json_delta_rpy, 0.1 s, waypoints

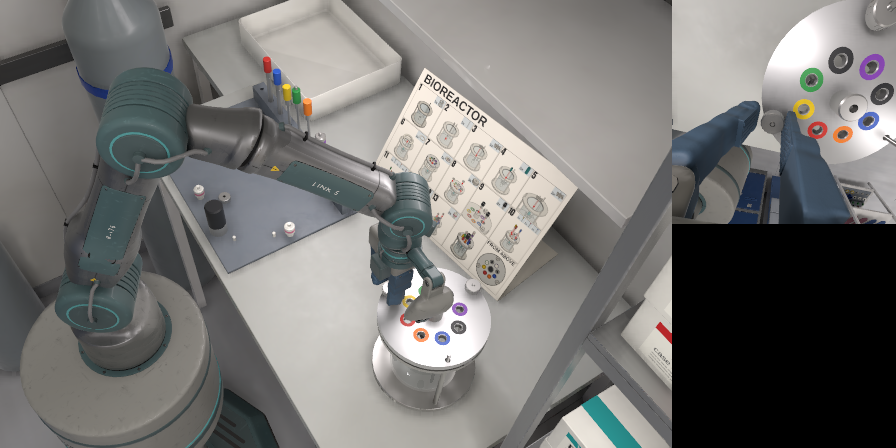R 317 -409 206, 1 0 -100, -45 -89 0, 31. Base. Camera -248 -668 1223, 50 34 -80, 56 -83 0

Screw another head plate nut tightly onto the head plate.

{"arm": {"position": {"x": 10.5, "y": -2.0, "z": 0.6}, "rotation": {"roll": 0.1, "pitch": 0.0, "yaw": 41.4}}, "base": {"forward": -0.1, "left": 0.2, "turn_left": 0.0}}
